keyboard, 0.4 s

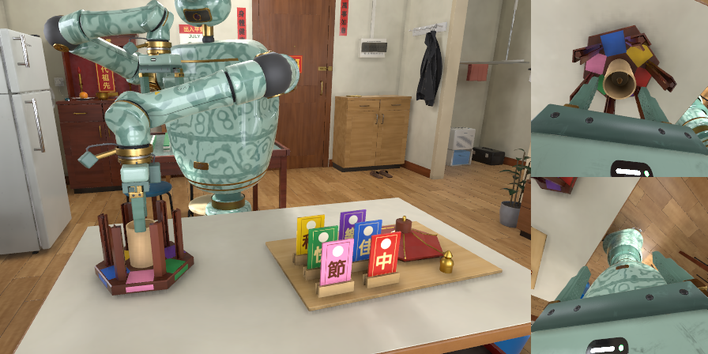R -286 67 1011, 0 100 0, -89 0 45, 110. L -258 283 678, -1 100 0, -28 0 96, 72. Base. Camera 403, 0 28 96, 100 0 0

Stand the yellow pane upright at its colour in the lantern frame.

L> d38 r73 w2 q1 x3
